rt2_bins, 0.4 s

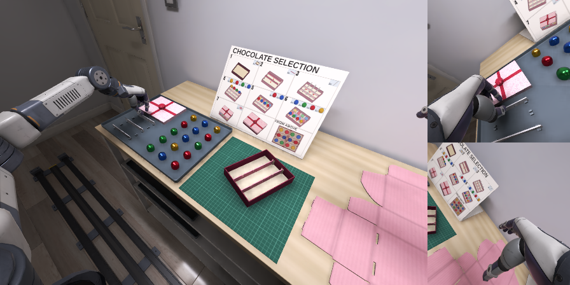R 477 -318 272, 0 0 -100, 100 0 0, 96, tips 15 -12 123, 21 106 124, 4 106 125, -13 107 122, -28 104 102. L 661 475 55, 10 -3 -99, -95 30 -11, 4, tips 15 -33 125, 15 -60 126, 6 -44 74, -10 -40 66, -22 -39 60. Base. Head 15 44. Camera 129 22 482, 69 19 -70, 26 -96 0

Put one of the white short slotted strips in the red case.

0 128 128 128 128 128 128 0 128 128 128 128 128 128 128 128 128 128 128 128 128 128 128 128 130 125 127 128 130 244 128 128 128 128 128 128 128 128 128 128 128 128 128 128 128 128 128 128 128 128
